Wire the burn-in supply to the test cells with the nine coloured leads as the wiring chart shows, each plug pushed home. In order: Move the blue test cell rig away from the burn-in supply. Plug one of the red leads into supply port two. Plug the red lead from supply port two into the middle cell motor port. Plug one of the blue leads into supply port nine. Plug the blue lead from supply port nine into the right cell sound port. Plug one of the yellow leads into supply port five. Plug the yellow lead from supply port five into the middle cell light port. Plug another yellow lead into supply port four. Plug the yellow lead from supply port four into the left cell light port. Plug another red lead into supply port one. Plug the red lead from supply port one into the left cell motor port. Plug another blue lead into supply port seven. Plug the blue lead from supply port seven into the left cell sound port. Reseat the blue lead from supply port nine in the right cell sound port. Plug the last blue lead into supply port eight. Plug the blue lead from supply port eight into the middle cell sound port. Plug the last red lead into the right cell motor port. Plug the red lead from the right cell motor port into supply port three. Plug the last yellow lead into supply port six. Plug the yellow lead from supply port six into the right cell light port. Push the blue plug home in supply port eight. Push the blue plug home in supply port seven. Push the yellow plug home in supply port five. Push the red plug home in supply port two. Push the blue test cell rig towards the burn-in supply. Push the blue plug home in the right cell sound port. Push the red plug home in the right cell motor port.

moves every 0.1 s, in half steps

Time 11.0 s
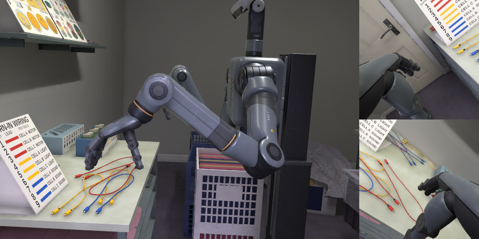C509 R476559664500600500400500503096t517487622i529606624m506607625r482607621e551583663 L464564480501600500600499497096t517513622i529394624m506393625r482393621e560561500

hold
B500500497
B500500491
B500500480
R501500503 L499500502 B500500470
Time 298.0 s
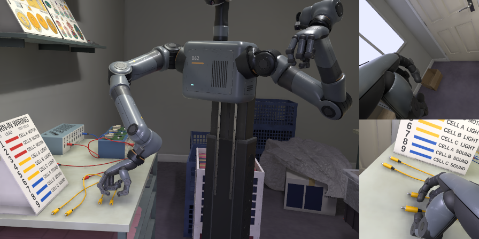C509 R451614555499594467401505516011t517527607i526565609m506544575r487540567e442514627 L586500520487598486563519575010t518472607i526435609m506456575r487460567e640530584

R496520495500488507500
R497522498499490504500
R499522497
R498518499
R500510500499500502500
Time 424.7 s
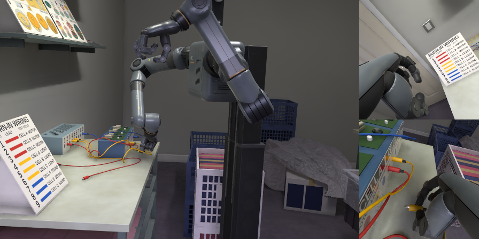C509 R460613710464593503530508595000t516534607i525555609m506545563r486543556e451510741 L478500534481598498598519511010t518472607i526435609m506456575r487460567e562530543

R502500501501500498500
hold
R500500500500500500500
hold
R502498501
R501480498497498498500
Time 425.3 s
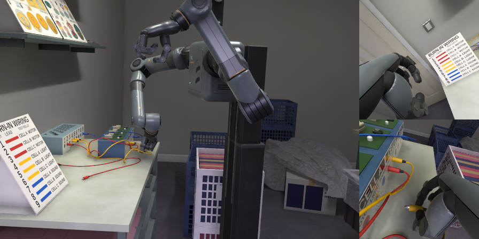C509 R460613710465593503530508595000t516534607i525555609m506545563r486543556e451510741 L478500534481598498598519511010t518472607i526435609m506456575r487460567e562530543

R501454496491496496500
R498436492488496492500
R495432489490496490500
R486432485492498487500t502506498i500494497
R476436481497500483500t502508497i500493496
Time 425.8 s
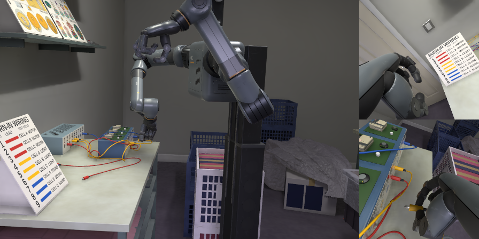C509 R458595707473596494528514595000t516534607i525555609m506545563r486543556e454494750 L478500534481598498598519511010t518472607i526435609m506456575r487460567e562530543

R462452481500498483500t502509496i499492495
R453472487501498484500t502510496i499490494
R457496495502500487500i499491494
R468514500500500490500t502506498i499494497
R484526501t503504498i500495497
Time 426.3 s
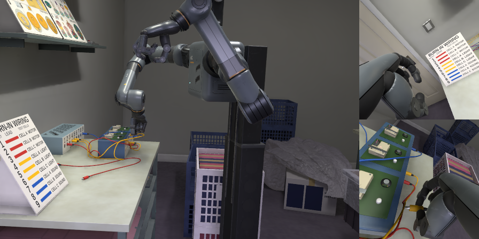C509 R449592704485599494528510595000t515535607i525555609m506545563r486543556e453492750 L478500534481598498598519511010t518472607i526435609m506456575r487460567e562530543

R496530502
R500532500
R500532500t502505498
R500532500
R500530500501500503500
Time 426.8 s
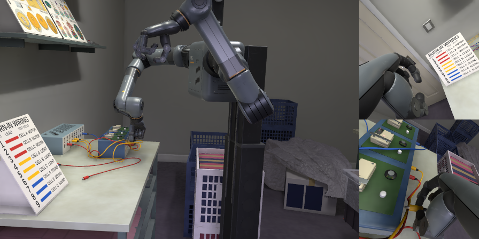C509 R449601704486599494528510595000t516534607i525555609m506545563r486543556e452497747 L478500534481598498598519511010t518472607i526435609m506456575r487460567e562530543

R502530501499500504500e494516484
R503532499499500504500
R501532498499500504500
R501530498499500504500
R500530500499500504500
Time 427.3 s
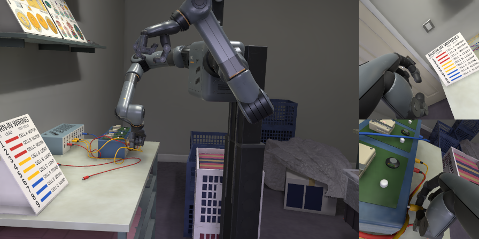C509 R449609704482598494528511595000t516534607i525555609m506545563r486543556e451502744 L478500534481598498598519511010t518472607i526435609m506456575r487460567e562530543

R500530500499500504500
R502528501500500507500
R504524501500500510500
R503514499500500507500
hold
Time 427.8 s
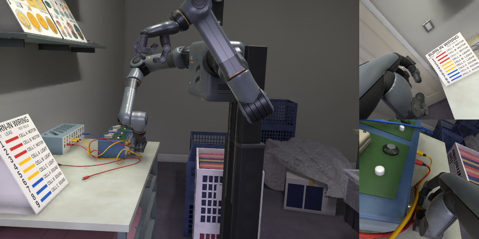C509 R449616704475597494527513595000t516534607i525555609m506545563r486543556e451507742 L478500534481598498598519511010t518472607i526435609m506456575r487460567e562530543

hold
hold
hold
R514500500
R530498501
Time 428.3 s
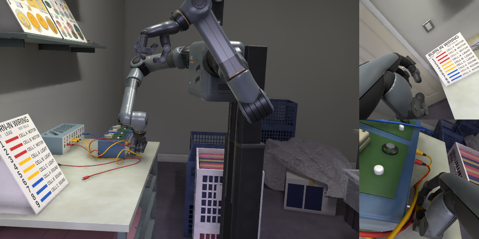C509 R450616704475597494527513595000t516534607i525555609m506545563r486543556e451507742 L478500534481598498598519511010t518472607i526435609m506456575r487460567e562530543

R538496502
R534494504501500503500
R527486514500502507500
R519474525498502511500
R511470530497502512500
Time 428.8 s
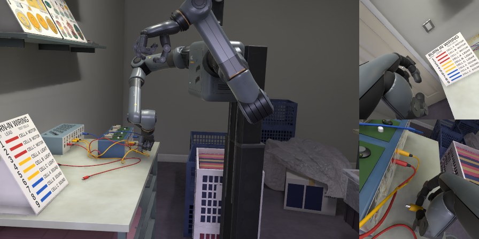C509 R458612707471595493528515595000t516534607i525555609m506545563r486543556e452506745 L478500534481598498598519511010t518472607i526435609m506456575r487460567e562530543

R508472527498500513500
R504482515
hold
hold
hold
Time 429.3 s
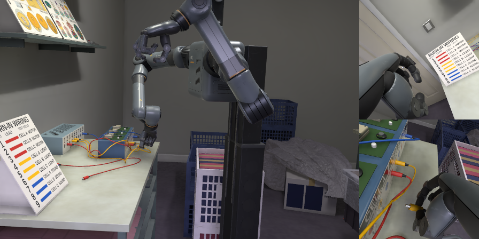C509 R459608711465593492527518595000t516534607i525555609m506545563r486543556e453502749 L478500534481598498598519511010t518472607i526435609m506456575r487460567e562530543

hold
R498490499503514495500
R495482494507528490500
R492498487509536484500t501506498
R492520483509540480500t501507497i500494496
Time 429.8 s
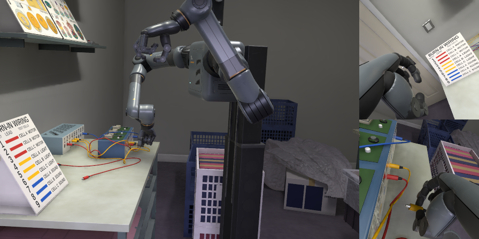C509 R458607710472596502544511589000t516534607i525555609m506545563r486543556e453503747 L478500534481598498598519511010t518472607i526435609m506456575r487460567e562530543

R495540482506534485500t501508497i499492496
R496548488502522489500t502509496i499491494 L500500500
R501540496t502511496i499490494
R500524500498502499500t503512495i499489493
R502516501t503510496i499491494
